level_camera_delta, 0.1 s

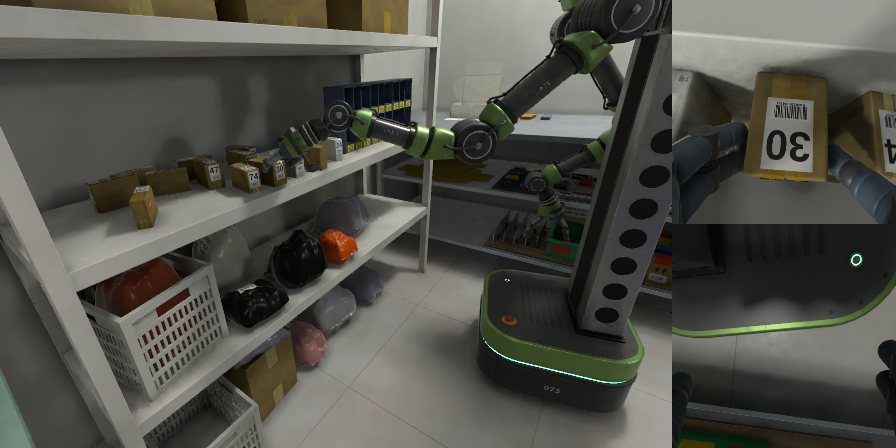R 826 668 1242, 0 100 0, -92 0 40, 126, tips 0 -75 146, 12 74 147, -12 74 147. L -186 239 944, -63 59 51, -63 0 -78, 51, tips 0 34 145, 12 -34 146, -12 -34 147. Base. Camera 1114, -2 41 91, 100 6 0

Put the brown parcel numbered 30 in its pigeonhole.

R500500500 L500500500500500500480t500496500i500506500m500506500 B500500500
